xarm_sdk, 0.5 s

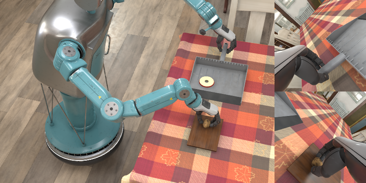R 745 -253 33, 2 0 -100, 100 9 2, 27, tips 15 22 124, 21 66 125, 4 64 126. L 750 186 55, 2 0 -100, -100 0 -2, 17, tips 15 -26 125, 21 -58 126, 4 -59 126. Camera 838 -1346 1368, -23 65 -73, 96 29 -5
right.set_servo_cartesian([744.8, -252.6, 32.7, 179.0, 0.1, 95.0])
right.set_gripper_position(243)
right.move_thumb(15.3, 22.3, 124.5)
right.move_index(20.9, 65.7, 125.5)
right.move_middle(4.4, 63.8, 125.8)
left.set_servo_cartesian([750.1, 186.2, 55.1, -179.0, 0.0, -90.0])
left.set_gripper_position(151)
left.move_thumb(14.9, -26.4, 124.6)
left.move_index(20.8, -58.1, 125.6)
left.move_middle(3.7, -58.8, 125.8)

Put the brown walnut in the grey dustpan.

right.set_gripper_position(84)
right.move_thumb(16.0, 34.7, 121.7)
right.move_index(21.0, 58.4, 123.7)
right.move_middle(4.3, 59.0, 124.1)
left.set_gripper_position(19)
left.move_thumb(16.2, -42.1, 120.7)
left.move_index(20.4, -48.8, 122.5)
left.move_middle(4.3, -52.6, 123.3)
